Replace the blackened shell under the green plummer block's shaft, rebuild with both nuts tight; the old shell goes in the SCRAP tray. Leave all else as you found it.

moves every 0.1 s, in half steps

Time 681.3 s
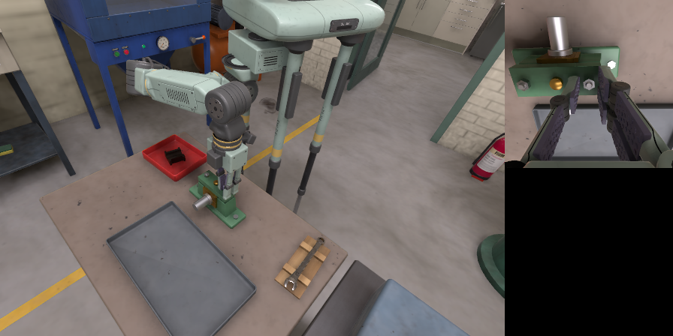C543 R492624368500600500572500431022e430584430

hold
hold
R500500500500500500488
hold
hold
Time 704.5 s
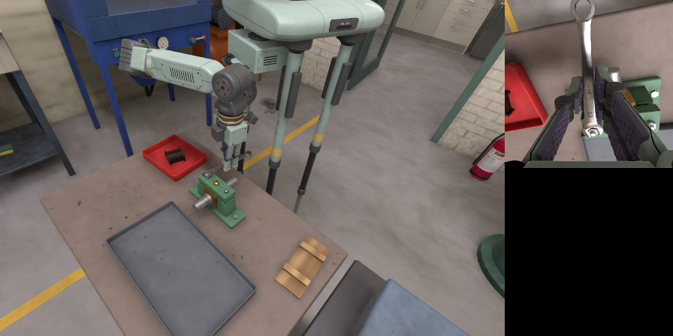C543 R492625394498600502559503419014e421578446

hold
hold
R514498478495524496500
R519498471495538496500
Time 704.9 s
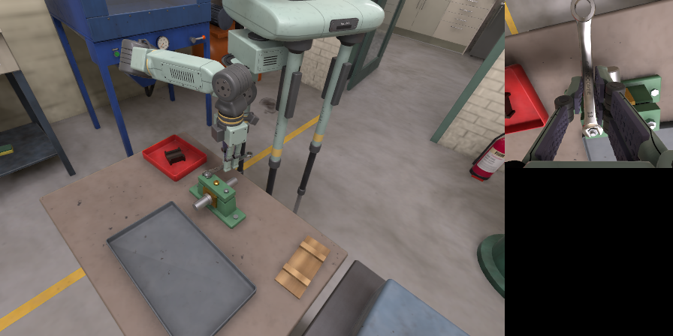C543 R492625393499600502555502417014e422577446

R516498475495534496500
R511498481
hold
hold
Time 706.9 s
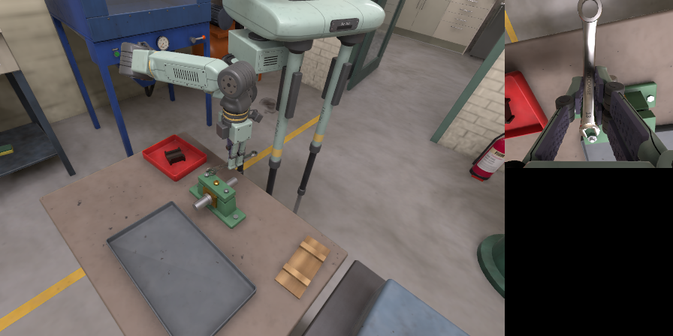C543 R495624396500600500559500419012e421580445

R515470493
R533474472501504498500
R553486455500508500500
R560498445500510500500
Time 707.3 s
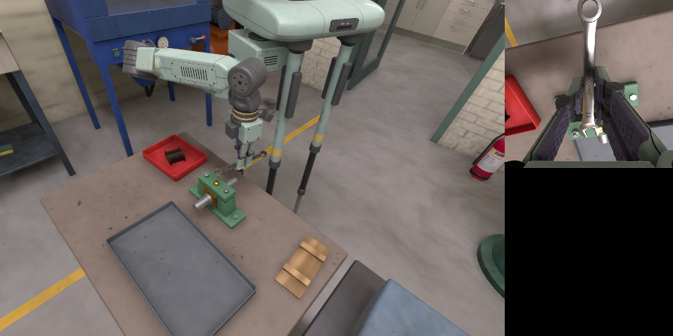C543 R503620390500600501556501417012e427576439

R559502447497510500500
R547504460498508499500e537508450
R530504473e522528457
R513510485e509526474
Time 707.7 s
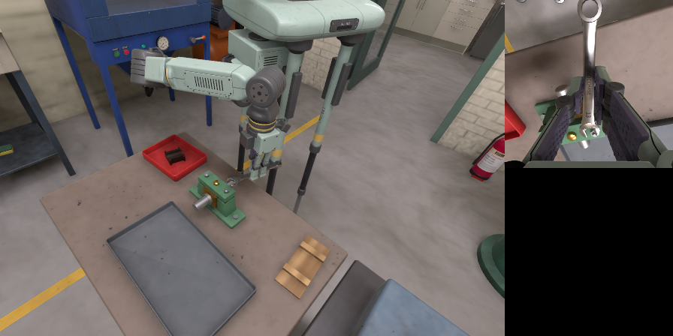C543 R511621382500600500552500415012e435577428

R503516492e500516490
R498520499e497510498
R496516499e496510499
R494510495
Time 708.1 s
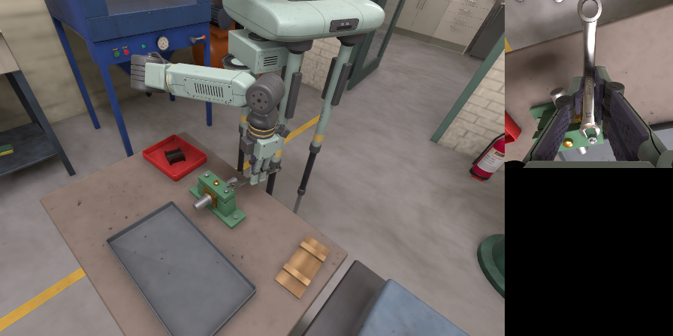C543 R511625381500600500552500415012e435579427

R492504491500502500500
R490500490
R492500491500500500500
R492500491
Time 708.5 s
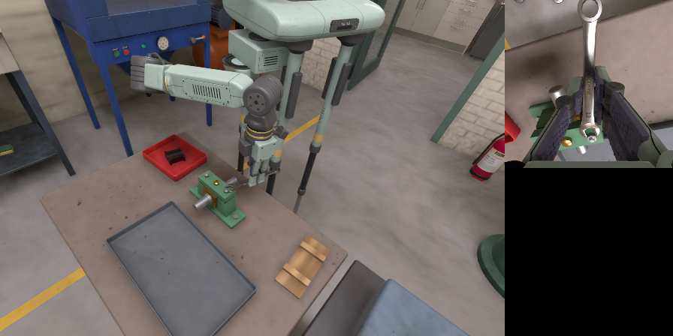C543 R510625380501600501551500414013e434580427

hold
hold
hold
R502500501
R508500509
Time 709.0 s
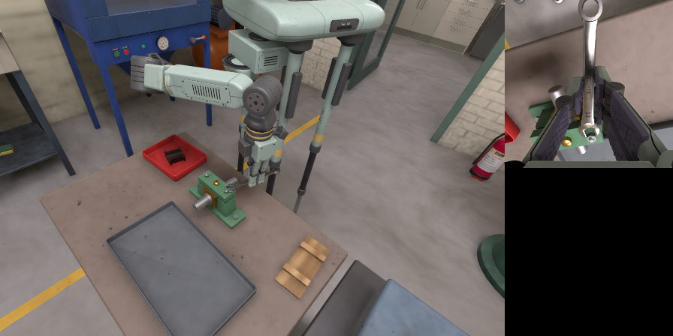C543 R510625380501600501551500414013e434580427

R510500510
hold
hold
hold
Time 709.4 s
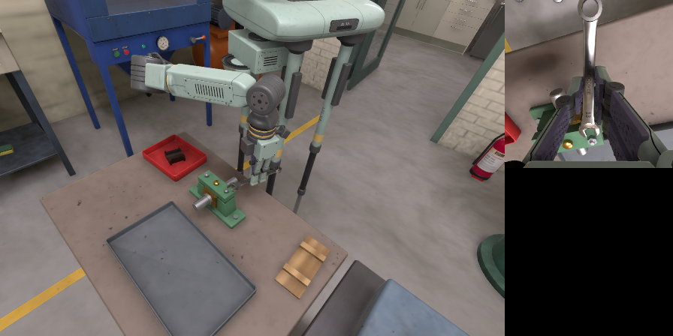C543 R511625381500600500552500414012e435580427

R495500496
R492500491
R488500489
R490498490
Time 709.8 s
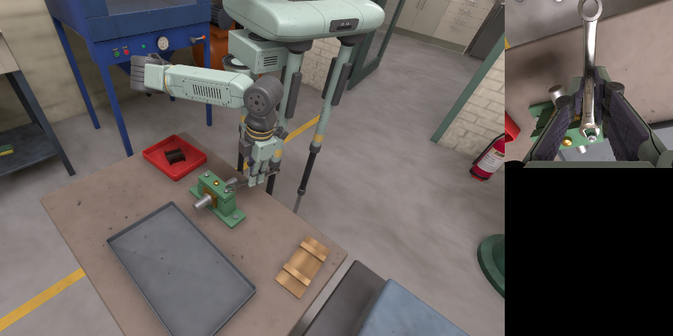C543 R510625380500600500551500414013e434580427

hold
R500500497
hold
hold
R495500494
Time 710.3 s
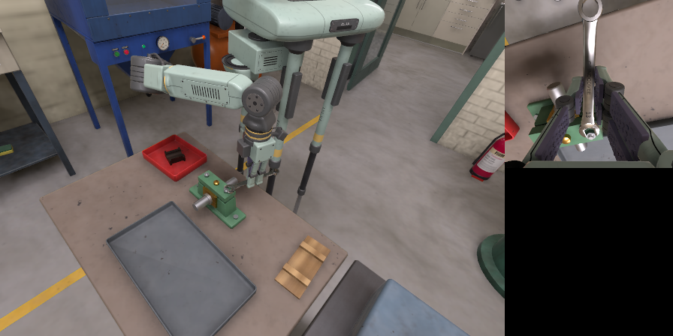C543 R509625379500600500551500414012e434580427

R491500488500504500500
R498500476500526500500
R510498466500552500500
R512498454497568500500
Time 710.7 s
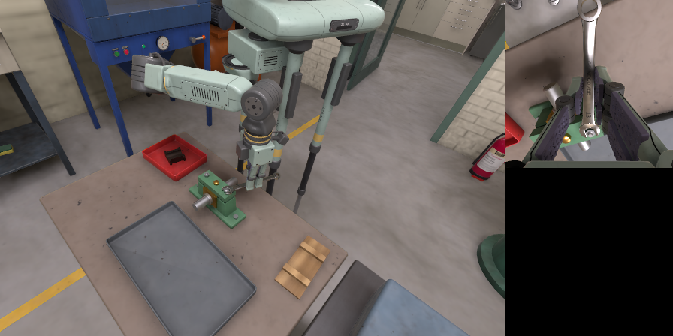C543 R509625375500600501537501407013e436579426

R508498452497572500500
R501498451496570502500e521504478
R496498452496570502500e517512477
R490498453496570502500
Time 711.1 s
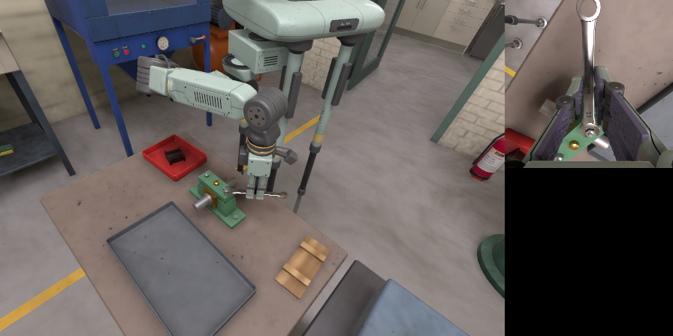C543 R511625368501600501495501400013e441579421

R484498454496568502500
R479498455498568503500
R475498457498568503500e509500494
R471498461498566503500e503512492
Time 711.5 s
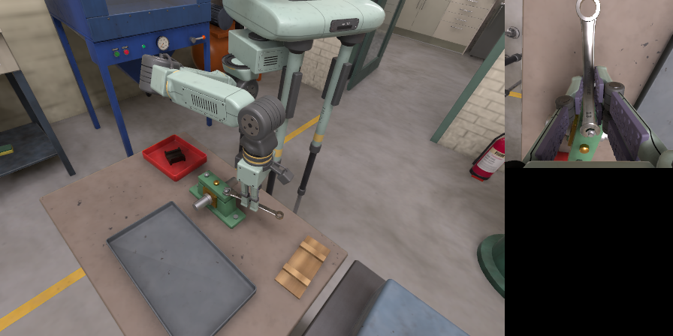C543 R508625359501600501447502415013e444577420

R466498465498566503500e501508496
R464498468498566503500
R459498472498566503500
R458498476498564503500
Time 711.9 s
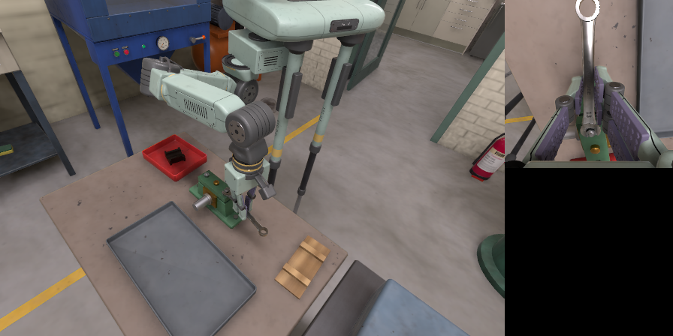C543 R504625353501600501419502441013e444578419

R454498481499564504500
R455498487499562504500
R456498490499560504500e488500509
R455498494500560503500e482512507
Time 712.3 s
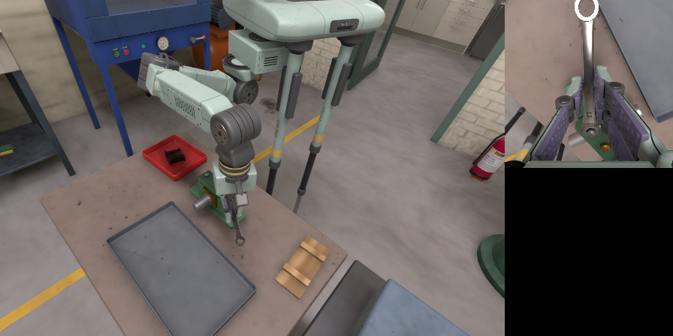C543 R497625350501600500402501481013e442577421

R452498497500560503500e483506510
R452498502500560503500
R454498506501556506500
R456498510502554504500
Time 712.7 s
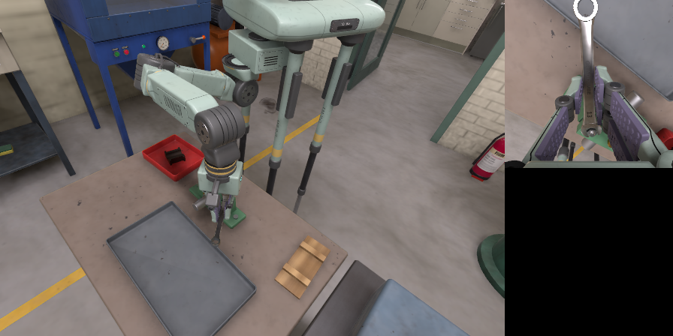C543 R490625349502600499402502517013e439577424

R458500514502554504500
R459500515502552504500e481506516
R461500519502550504500e479514512
R463500520503548502500e481506516
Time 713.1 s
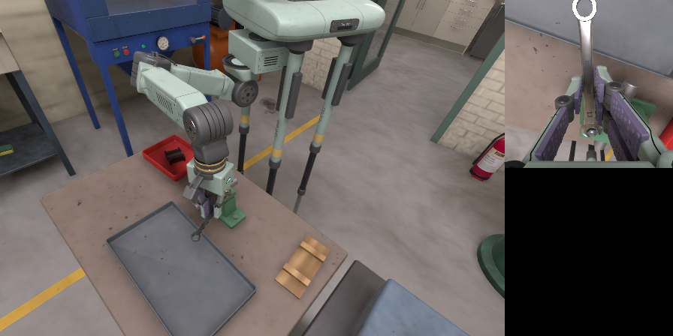C543 R485625351502600498411502546014e435578427

R466500522505546504500
R470500520505538504500
R475500521505532504500
R480500517505524504500
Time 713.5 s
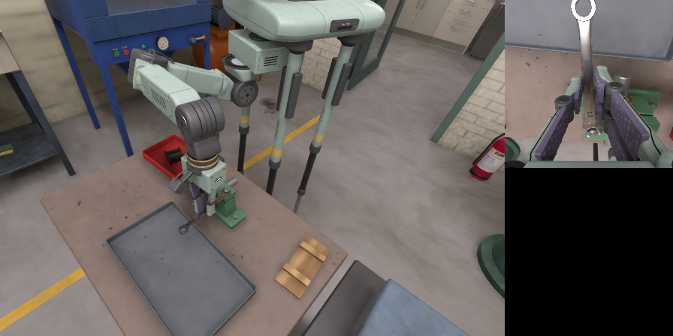C543 R481625353502600498424502565014e433577430

hold
R486500512
hold
R485500514505512504500
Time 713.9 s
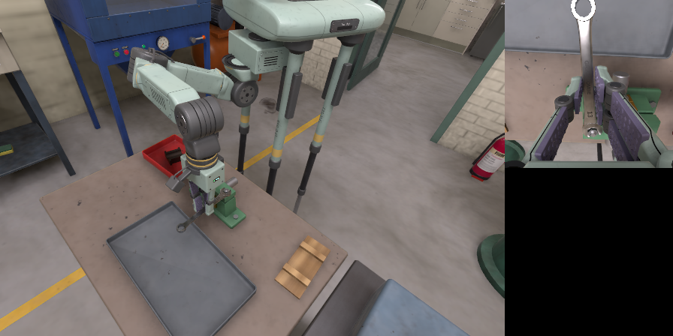C543 R481625353501600498426502567014e433577430

R479500522505524504500
R473500527505534504500
R477500525506530502500
hold
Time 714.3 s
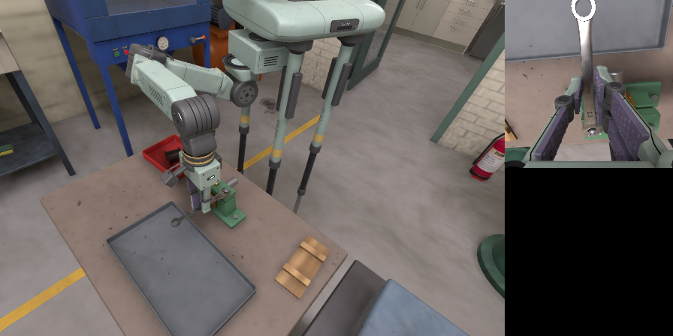C543 R479625355501600498436502577014e431576433

hold
hold
R482500524505522504500e488508509
R476500532506536502500e481518513
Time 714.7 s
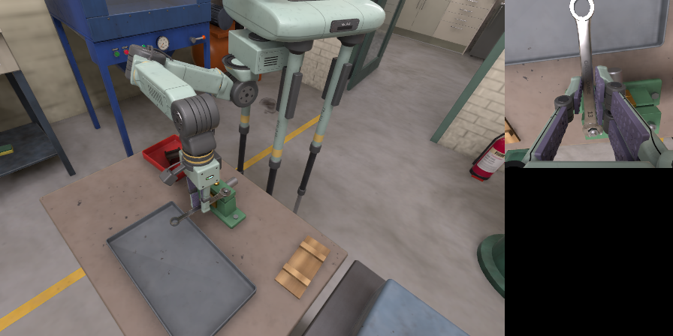C543 R478625355501600497441503581016e431576433

R476500532506532502500e483514513
hold
hold
R499496504500498500500 B500500500
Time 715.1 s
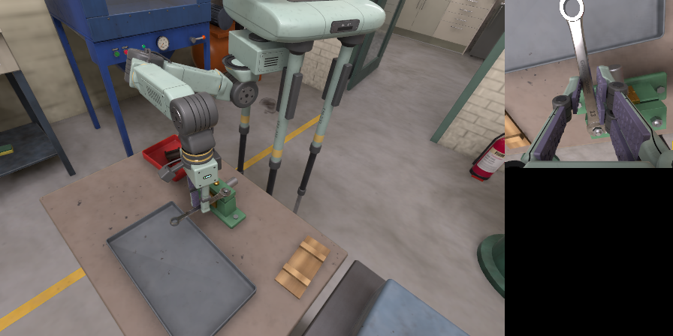C543 R478625355502600496447505584018e429579434

hold
R496496505
hold
hold
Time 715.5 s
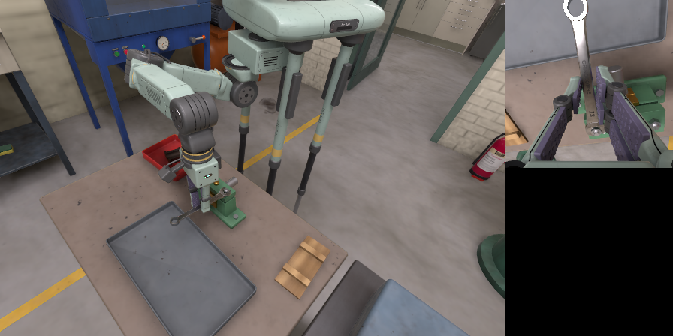C543 R478625355503600495444505582016e429579434

R498496503506486505500
R500496500510470507500
R498496493508476506500
R491498488
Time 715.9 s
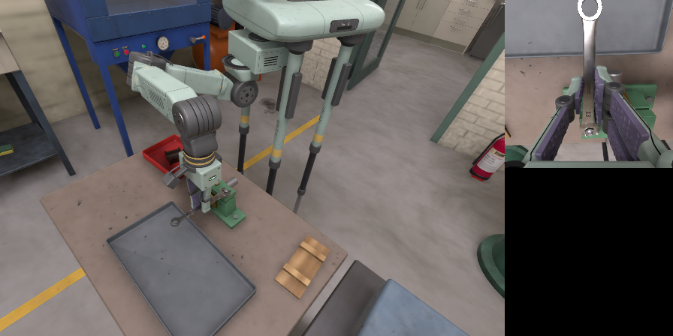C543 R479625354500600499431500572013e432580430

R485500484
R485502484
R490500490
hold
